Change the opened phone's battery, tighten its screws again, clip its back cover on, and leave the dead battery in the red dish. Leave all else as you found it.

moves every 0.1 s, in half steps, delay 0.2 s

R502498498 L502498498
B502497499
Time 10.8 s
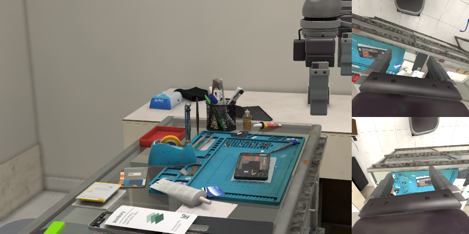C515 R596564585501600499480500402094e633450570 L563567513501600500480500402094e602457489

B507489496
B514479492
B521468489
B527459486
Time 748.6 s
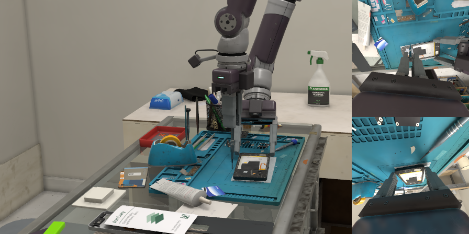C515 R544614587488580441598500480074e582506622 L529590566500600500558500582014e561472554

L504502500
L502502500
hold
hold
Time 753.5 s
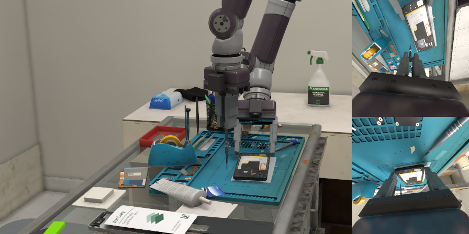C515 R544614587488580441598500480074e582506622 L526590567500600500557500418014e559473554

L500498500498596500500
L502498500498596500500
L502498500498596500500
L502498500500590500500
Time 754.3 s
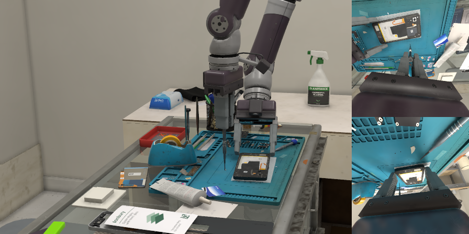C515 R544614587488580441598500480074e582506622 L524590567500600500443500418014e559474554

hold
L502498500
hold
hold
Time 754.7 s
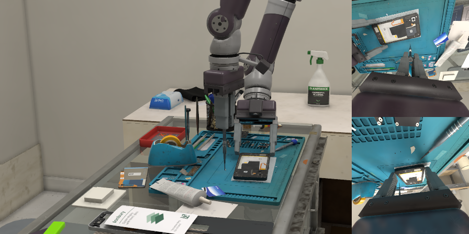C515 R544614587488580441598500480074e582506622 L524590567500600500442500418014e559474554

hold
hold
hold
hold
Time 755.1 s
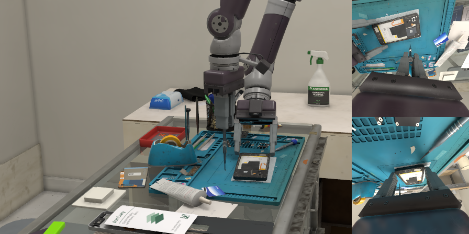C515 R544614587488580441598500480074e582506622 L525590567500600500442500418014e559474554

hold
R502498500500500500520 L502496500500498500500
R502496500 L502492502500494500500
R503482506 L502490502500492500500
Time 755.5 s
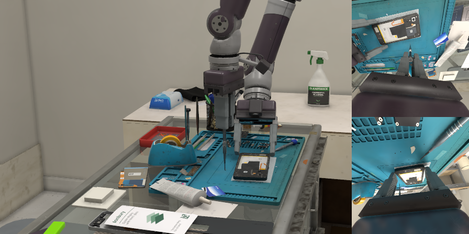C515 R544614587488580441598500480075e582506622 L525590567500600500443500418014e559474554

R503464510500500502500 L502490502500490500500
R499454510497500506500 L504492502500490500500
R492456503493498509460 L504492504500492500500
R480470496489496513460 L502492504500492500500
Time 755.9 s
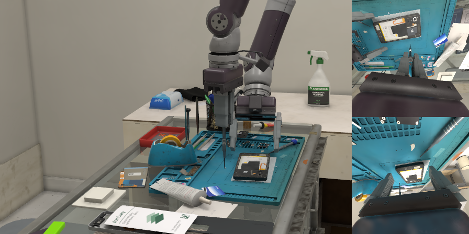C515 R544609589487580441598501480094e584501623 L524589567500600500448500415014e560473554

R471484489486496519460 L500490502500490502500
R467492485484498520463 L500492502500490500500
R468492483484498520500 L502492502502490500500
R468494483486498523500 L502496500506490501500
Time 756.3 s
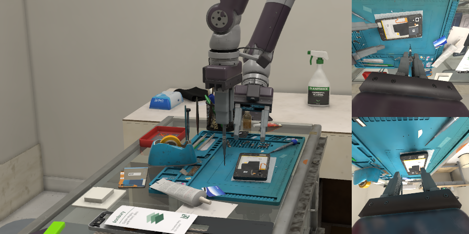C515 R539604588480573434598510481025e584503625 L524587568499600500454500411014e560472554

R470494483486498523500 L504500496512488501500
R472498483486498521500 L503502494516486500500
R476502481488500517500 L505504492518484500500
R482510480493500511500 L505506492518484500500
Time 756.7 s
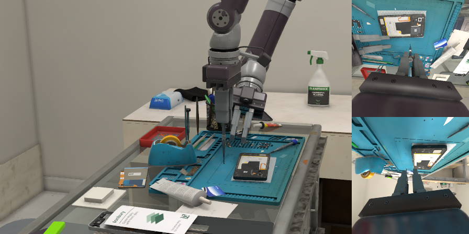C515 R531603584470561426595524481016e584509625 L524587568499600507462506408014e560471552

R490514481e503532490 L505506492518486498500e495504485
R494518483e505532490 L503504492518486498500e491504487
R495516485 L503504492518486498500
R499510492 L505506492518486498500
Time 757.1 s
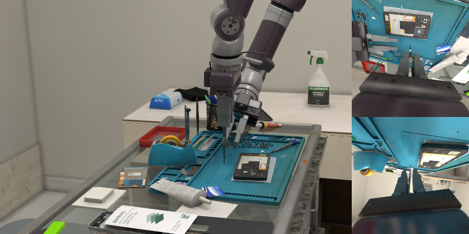C515 R528606580468557424594528481016e584516624 L525589566499598518472517406014e559472547

L505506494520486498500
L505504494521486496500
L505504492519486496500
L505504492519486496500
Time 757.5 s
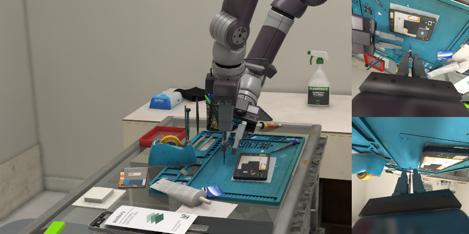C515 R527608579468557424594528481016e584517623 L525590565498595531482531407014e558475541

L505504494519486496500
L505502494519488494500
L505502492517488494500
L505504492517486494500
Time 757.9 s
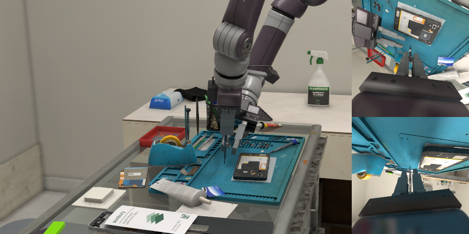C515 R527608579468557424594528481016e584517623 L525592563498590544493543410014e557478535

L505506492519486494500
L505504492519488494500
L505504492519488492500
L505502492519488492500
